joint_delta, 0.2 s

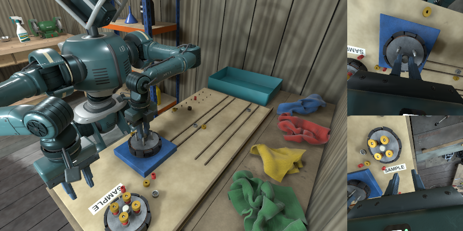R joints 95 63 -85 96 -87 100 -147, 463 -354 164, -1 -1 -100, 0 -100 1, 34. L joints 94 3 -92 94 94 -88 91, 374 -76 111, -1 -1 -100, 0 100 -1, 18. Torso joints 352. Base. Camera 822 -421 567, -54 63 -56, 76 65 -1

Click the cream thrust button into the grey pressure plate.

L500500500500500500500514
